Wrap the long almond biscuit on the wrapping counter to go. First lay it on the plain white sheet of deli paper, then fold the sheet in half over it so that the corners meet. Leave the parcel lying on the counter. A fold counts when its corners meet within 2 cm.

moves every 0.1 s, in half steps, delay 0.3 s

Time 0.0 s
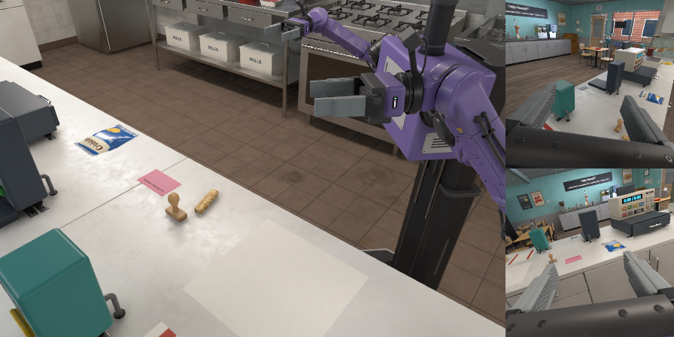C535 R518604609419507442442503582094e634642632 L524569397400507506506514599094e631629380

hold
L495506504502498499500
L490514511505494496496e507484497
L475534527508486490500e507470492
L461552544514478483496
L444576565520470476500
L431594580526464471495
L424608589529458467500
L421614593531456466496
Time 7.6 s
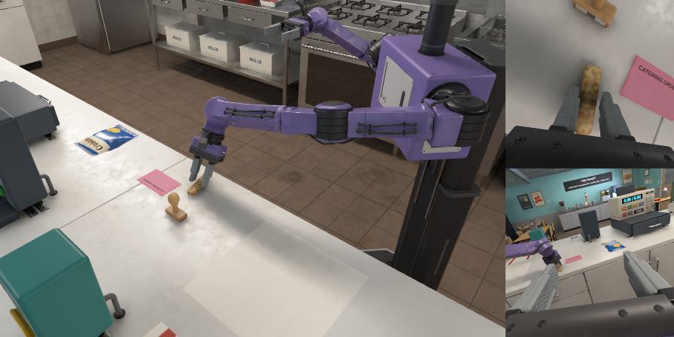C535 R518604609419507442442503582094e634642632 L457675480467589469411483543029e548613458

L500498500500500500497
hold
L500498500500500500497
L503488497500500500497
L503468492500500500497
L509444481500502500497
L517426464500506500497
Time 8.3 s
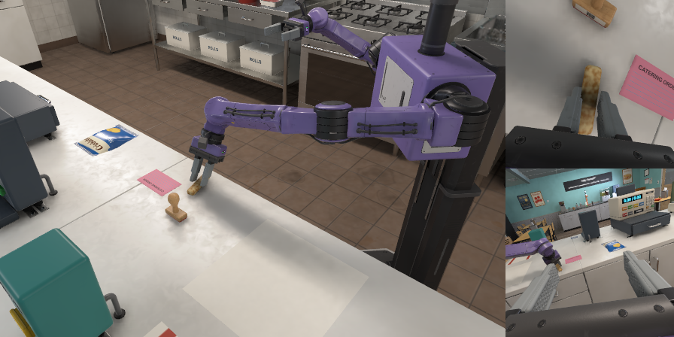C535 R518604609419507442442503582094e634642632 L457675481467589468411483543025e548613458

L527428442499518498497
L537446417497538499497
L548468397495558498497e534464318
L559486382492570497497
L564496375492576497497
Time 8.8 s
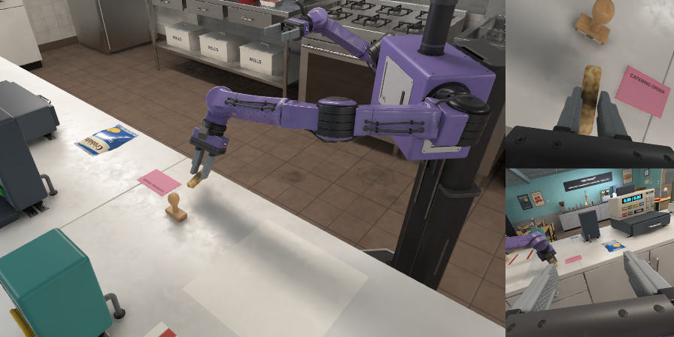C535 R518604610419507442442503582094e634642632 L460663473465589470415483550025e547603441

L569500370492576497497
L568502369492576497497
L567502367492576497497
L566504365492576497497
L564502364493576499497
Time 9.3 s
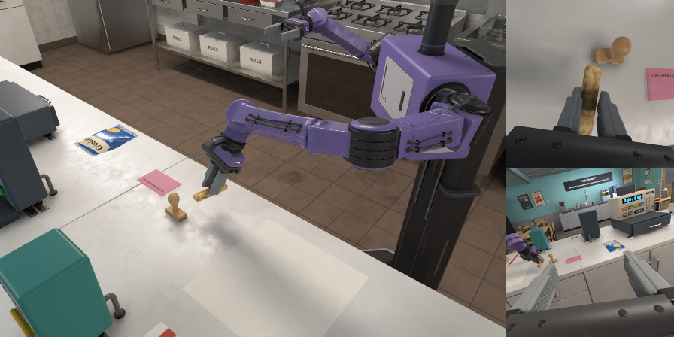C535 R518604609419507442442503582094e634642632 L472661449455588485448488585025e561600406

L563502362493576499497
L562502360493576499497
L561502358492576497497
L560502355490576498497
L558502356490576498497
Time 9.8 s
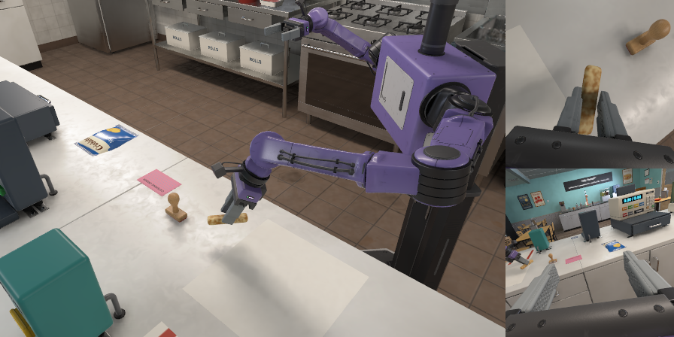C535 R518604609419507442442503582094e634642632 L484662423454589505497493600025e585603385

L558502356491576500497
L555506363493574499497
L551512379493568499497
L541526405495554498497
L527546438496534500497
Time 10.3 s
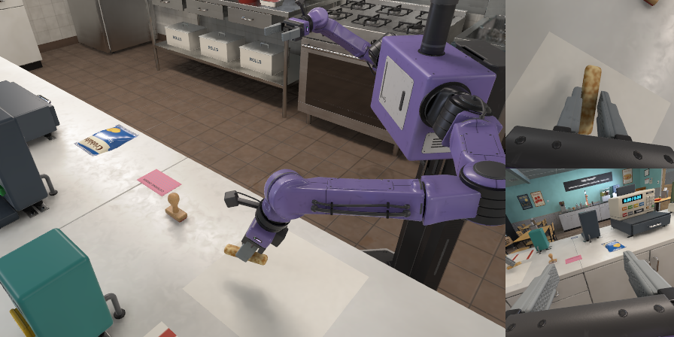C535 R518604609419507442442503582094e634642632 L496662394462590522546498589025e600605378

L513552466497516499497
L506540484498506501497
L502518495500502500497
L502504499500500500497
L500500500500500500497
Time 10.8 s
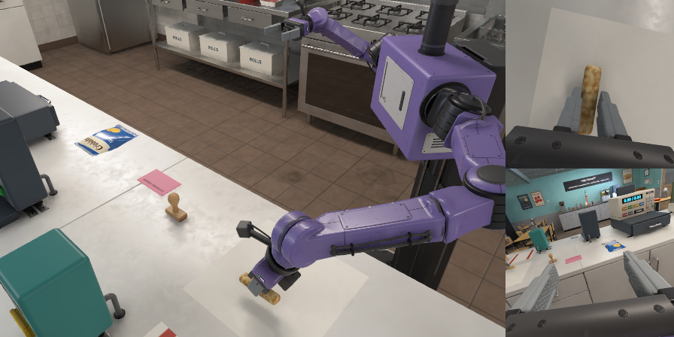C535 R518604609419507442442503582094e634642632 L501670381468591528566500575025e601607378

L500500500498500501497
L500500500498500501497
L500500500500500500497
L500500500500500500497
L500508500500500500497
L500518500500500500497
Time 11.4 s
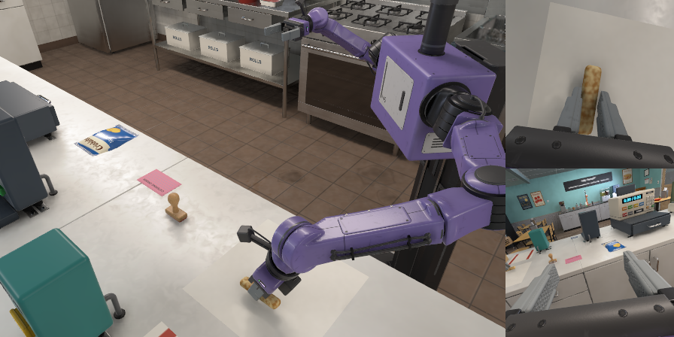C535 R518604609419507442442503582094e634642632 L501671381468591528566500575025e601607378

L500526500500500500497
L500526500500500500521
L500518500
L500510500
hold
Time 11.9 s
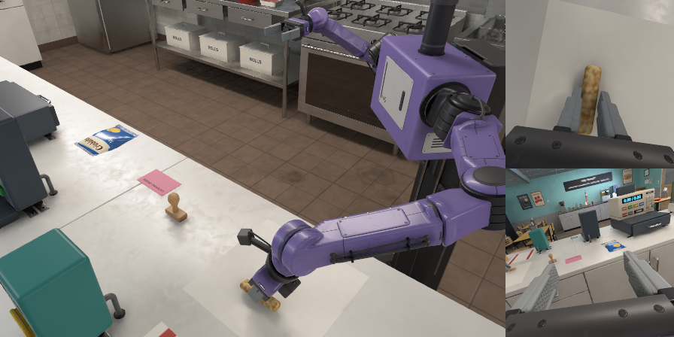C535 R518604609419507442442503582094e634642632 L501674381468591528566500575036e600607378

L500502500
L500512500
L500522500
L500522500
hold
